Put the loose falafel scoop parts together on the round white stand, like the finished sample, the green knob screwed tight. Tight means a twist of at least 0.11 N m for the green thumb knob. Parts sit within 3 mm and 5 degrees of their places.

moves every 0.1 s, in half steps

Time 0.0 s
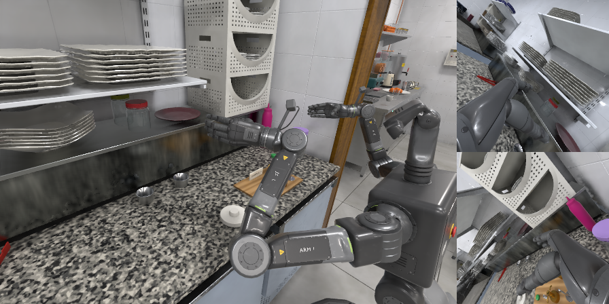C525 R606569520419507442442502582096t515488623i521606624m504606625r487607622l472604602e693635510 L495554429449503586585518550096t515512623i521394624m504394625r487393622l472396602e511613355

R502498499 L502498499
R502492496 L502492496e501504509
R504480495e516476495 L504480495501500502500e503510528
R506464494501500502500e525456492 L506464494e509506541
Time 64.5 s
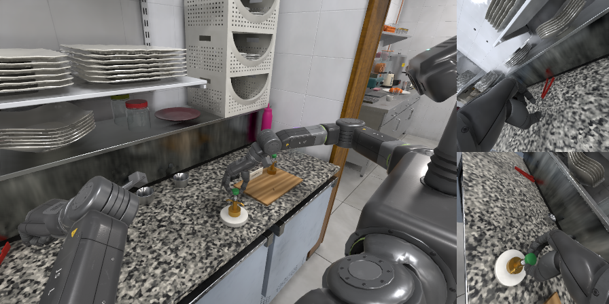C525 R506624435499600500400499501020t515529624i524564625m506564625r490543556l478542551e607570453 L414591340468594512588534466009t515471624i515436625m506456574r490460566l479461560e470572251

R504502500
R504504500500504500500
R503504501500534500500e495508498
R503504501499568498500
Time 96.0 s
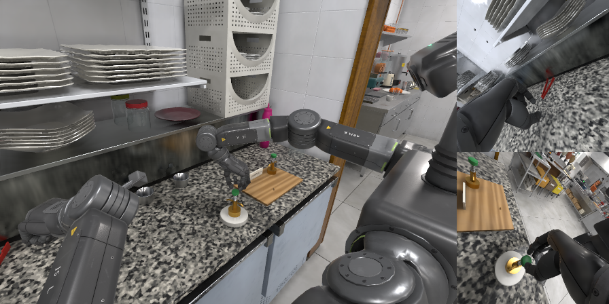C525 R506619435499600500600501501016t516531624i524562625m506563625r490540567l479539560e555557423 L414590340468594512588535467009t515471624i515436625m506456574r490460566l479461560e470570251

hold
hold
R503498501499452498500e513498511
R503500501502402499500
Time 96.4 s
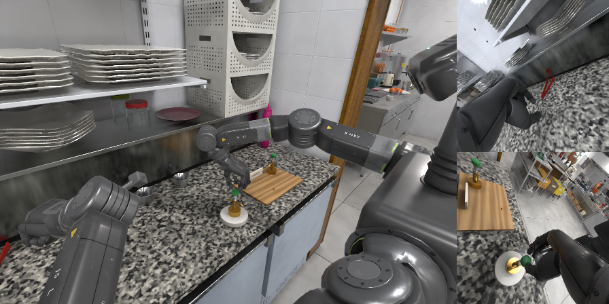C525 R506620435500600500599500511017t516531624i524563625m506563625r490540567l479539560e556557424 L414591340468594512588534466009t515471624i515436625m506456574r490460566l479461560e470572251

R502500499502374499500
R504498500502370499500
R504498500499370498500
R504498500499372498500e569468550
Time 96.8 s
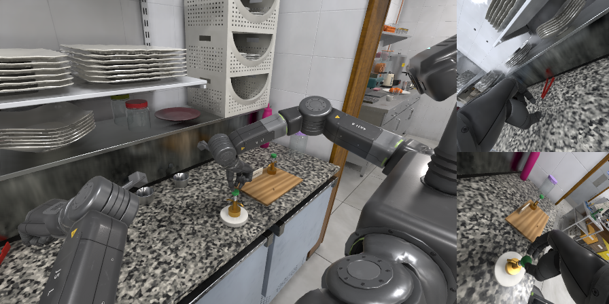C525 R506620435500600501554500584017t516531624i524563625m506563625r490540567l479539560e565548431 L415591340468594512588534466009t515471624i515436625m506456574r490460566l479461560e470572251

R504500498500372500500
R504500498500372500500
R502498499500372500500
R504500498500372500500
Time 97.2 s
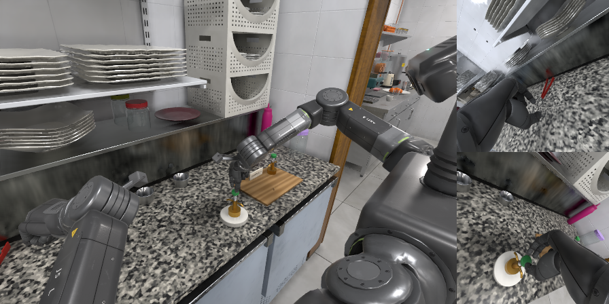C525 R506620435500600501469500595017t516531624i524563625m506563625r490540567l479539560e582544442 L415591340468594512588534466009t515471624i515436625m506456574r490460566l479461560e470572251

R504500498500374500500
R504500500498382501500
R504500503498398501500e567504521
R504500503498414501500
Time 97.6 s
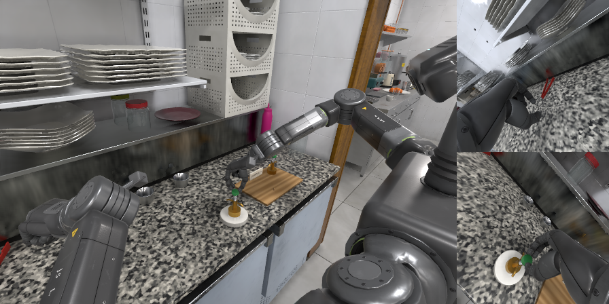C525 R507621435501600501409500542017t516531624i524563625m506563625r490540567l479539560e599545449 L415591340468594512588534466009t515471624i515436625m506456574r490460566l479461560e470572251

R501498502498428501500
R499500503498438501500
R500508504499462503500
R504514503501490502500
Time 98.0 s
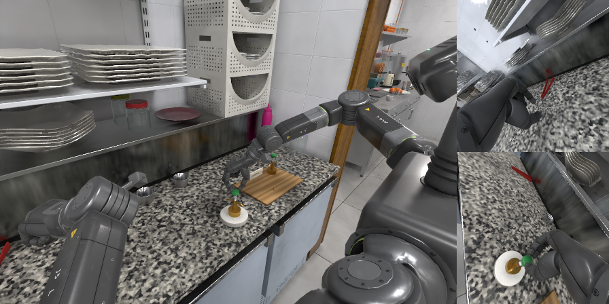C525 R506621435500600500400500502017t516531624i524563625m506563625r490540567l479539560e603547450 L414591340468594512588534466009t515471624i515436625m506456574r490460566l479461560e470572251

R505514502500524500500e503520505
R504504500499552498500e496524505
R504504500500566500500
R503502501500578500500t500499501
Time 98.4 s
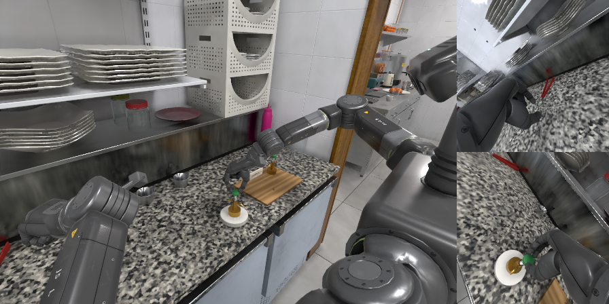C525 R506622435500600500404500528017t515531624i524563625m506563626r490540567l479539560e602550451 L415591340468594512588534466009t515471624i515436625m506456574r490460566l479461560e470572251

R503504501500594500500
R503504501500612500500
R503502501501624502500
R503502501503630501500e393502455
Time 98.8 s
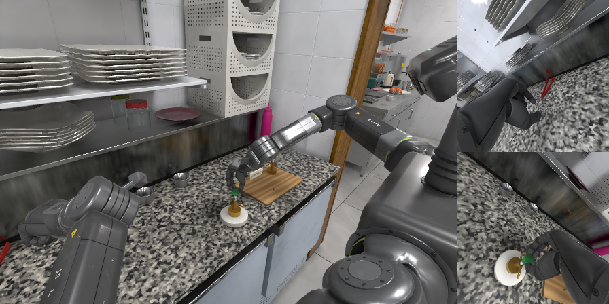C525 R506622435499600499446500584017t515531624i524563625m506563626r490540567l479539560e589551447 L414591340468594512588534467009t515471624i515436625m506456574r490460566l479461560e470572251

R502504499502632499500
R502502499502632499500
R502502499500632500500m500500499
R504502498502632499500t502500500e416518438
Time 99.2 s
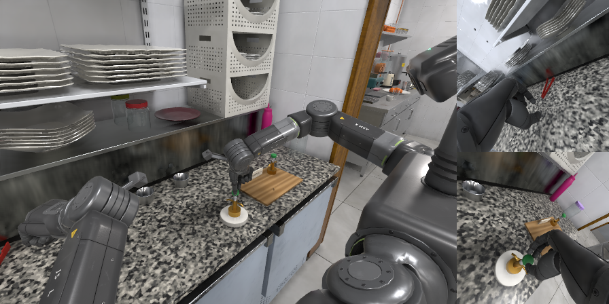C525 R506622435499600500532501595018t514530625i524563625m506563625r490540567l479539560e571554437 L414591340468594512588534467009t515471624i515436625m506456574r490460566l479461560e470572251

R504502498501632497500e425506433
R502500499502632499500i499500501
R503500501500632500500
R503498501500620500500t502500500m500499500e460534458
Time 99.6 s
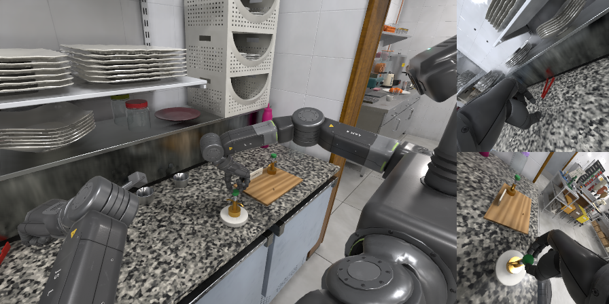C525 R506623435499600500594500535019t514530625i523563626m506564625r490540567l479539560e558559426 L414591340468594512588534467009t515471624i515436625m506456574r490460566l479461560e470572251

R504488500500576500500t502501500i500499500m500499501e471504470
R504476498500534500500e486484482
R504478498
Rt499500500
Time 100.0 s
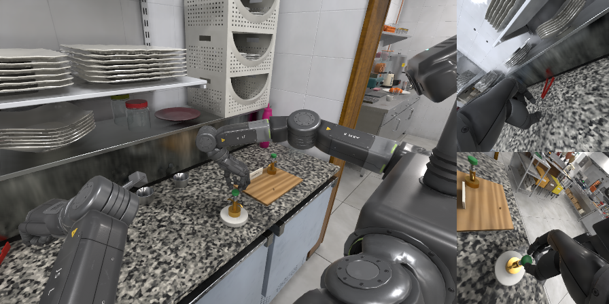C525 R506620435500600500600500501017t516531625i523562626m506563626r490540567l479539560e555558423 L414591340468594512588534466009t515471624i515436625m506456574r490460566l479461560e470572251

hold
hold
hold
R504498500502492499500t500501500
